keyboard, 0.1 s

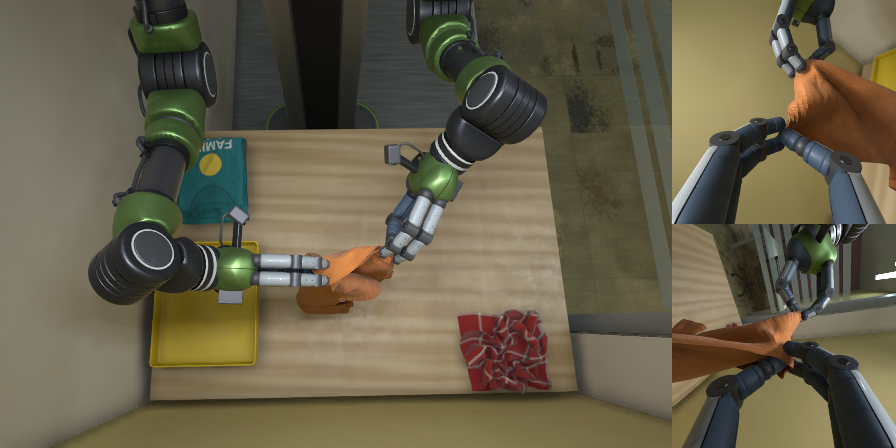R -19 598 67, 97 24 -1, 24 -97 -9, 0, tips 0 -5 141, 12 8 145, -12 9 145. L 85 589 96, -49 25 -84, -22 89 39, 0, tips 0 4 141, 12 -7 145, -12 -5 144. Base. Camera 1093, 1 97 22, 100 -1 0

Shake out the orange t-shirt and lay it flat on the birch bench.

-
